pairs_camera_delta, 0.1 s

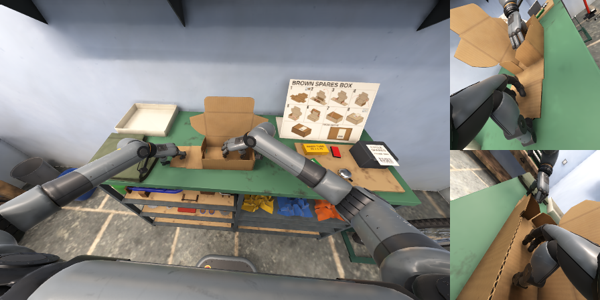R 45 27 747, 1 49 87, -98 -15 9, 62, tips 15 8 124, 28 90 125, 6 82 124, -16 86 121. L -247 50 747, 4 47 88, -88 44 -20, 30, tips 17 -14 108, 27 -77 109, 6 -44 75, -13 -40 66. Base. Head 4 50. Camera 608, 0 -64 -76

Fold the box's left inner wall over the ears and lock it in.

R: position x=+3 y=+12 z=+14 rotation rx=-0.7 ry=+0.3 rz=-0.4 grip=-14 thumb thumb_x=+2 thumb_y=+5 thumb_z=+0 index index_x=+0 index_y=-4 index_z=+0 middle middle_x=+0 middle_y=+2 middle_z=+0 ring ring_x=+0 ring_y=+0 ring_z=+0 | L: position x=+6 y=-3 z=+3 rotation rx=-0.2 ry=+0.1 rz=-0.2 grip=-1 thumb thumb_x=+1 thumb_y=+1 thumb_z=-1 index index_x=+0 index_y=+0 index_z=+0 middle middle_x=+0 middle_y=+0 middle_z=+0 ring ring_x=+0 ring_y=+0 ring_z=+0 | base forward=+0 left=+0 turn_left=+0.1
